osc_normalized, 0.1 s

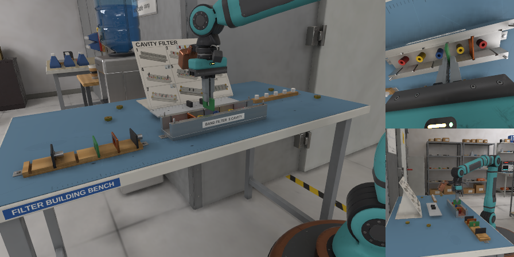R 358 395 97, 0 0 -100, -34 94 0, 4. Camera -412 554 295, 93 -13 -36, -15 -99 -4

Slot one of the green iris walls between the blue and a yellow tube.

[-0.001, 0.001, -0.011, 0.000, 0.000, 0.000, 1.00]
